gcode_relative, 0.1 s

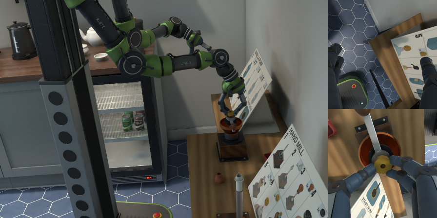R 565 27 196, -10 1 -99, -99 1 10, 17, tips 0 -18 143, 12 19 146, -12 12 145. L 393 571 228, 38 18 -90, 88 -37 30, 126, tips 0 75 145, 12 -74 147, -12 -74 147. Base. Camera 669 -1433 974, -23 86 -45, 97 20 -10

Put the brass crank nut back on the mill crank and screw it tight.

T1 G91 G1 X0.0 Y-0.6 Z0.8 A0.1 B0.1 C-11.3 S2.4
T2 G91 G1 X0.4 Y0.0 Z-0.2
